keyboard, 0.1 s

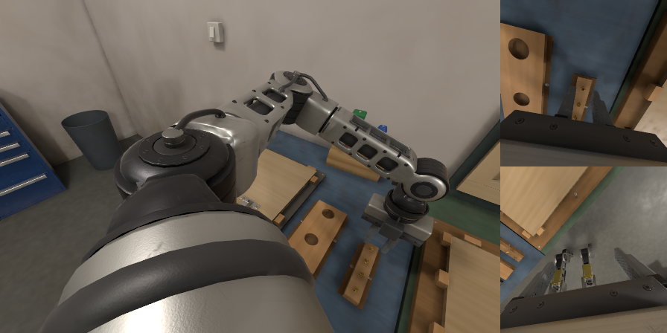R 363 256 -138, 0 100 0, 31 0 -95, 110. L 307 448 261, 0 100 0, 77 0 -64, 28. Base. Head 72 39. Camera 1305, 0 63 78, 100 0 0

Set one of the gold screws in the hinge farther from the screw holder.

L> f5 w1
